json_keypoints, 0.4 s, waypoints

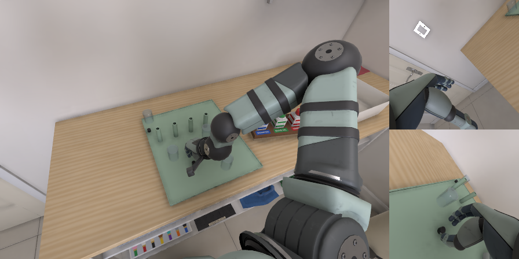R 415 -232 46, 1 0 -100, 100 -1 1, 28, tips 13 19 104, 19 60 105, 5 59 105, -8 34 55. L 457 326 204, 0 0 -100, -100 0 0, 81, tips 13 10 103, 18 -89 104, 3 -89 105, -11 -90 102. Base. Head -33 48. Camera 120 -43 599, 56 -36 -75, -54 -84 0
{"right": {"points": [414.4, -231.1, 166.5, 391.3, -231.4, 46.4, 438.8, -231.9, 46.6], "thumb": [12.6, 19.1, 104.1], "index": [19.5, 59.6, 105.0], "middle": [5.3, 58.9, 105.2], "ring": [-8.0, 33.6, 55.4]}, "left": {"points": [457.7, 325.7, 323.5, 407.2, 325.8, 203.6, 507.8, 325.7, 203.4], "thumb": [12.6, 10.3, 103.3], "index": [17.7, -89.0, 104.3], "middle": [3.4, -89.5, 105.3], "ring": [-10.6, -90.1, 102.1]}, "base": [0.0, 0.0, 0.000], "head": [-0.574, 0.845]}

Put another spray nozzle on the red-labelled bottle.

{"right": {"points": [414.4, -231.0, 141.6, 391.5, -231.2, 21.4, 439.1, -231.6, 21.8], "thumb": [12.6, 18.5, 104.1], "index": [20.1, 59.1, 105.0], "middle": [5.3, 58.7, 104.9], "ring": [-8.1, 33.6, 55.2]}, "left": {"points": [457.3, 325.8, 323.7, 406.7, 325.9, 203.8, 507.3, 325.8, 203.6]}, "base": [0.0, -0.1, 0.000]}
